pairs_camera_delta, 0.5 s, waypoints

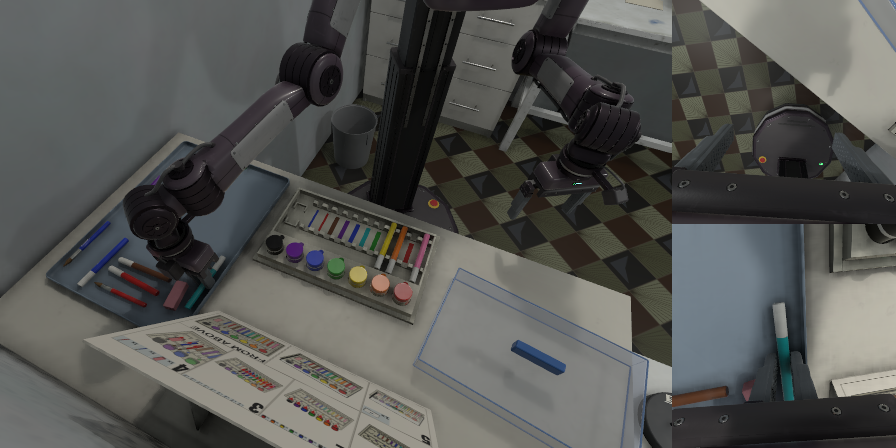R -263 111 713, 10 62 78, 91 26 -33, 15. L 419 -30 732, -2 57 82, -99 11 -10, 110. Base. Camera 670, 2 -58 -82

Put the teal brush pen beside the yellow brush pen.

R: position x=+1 y=-2 z=-1 rotation rx=+0.2 ry=+0.0 rz=-0.2 grip=-15 | L: position x=+0 y=+0 z=+0 rotation rx=+0.0 ry=-0.1 rz=+0.0
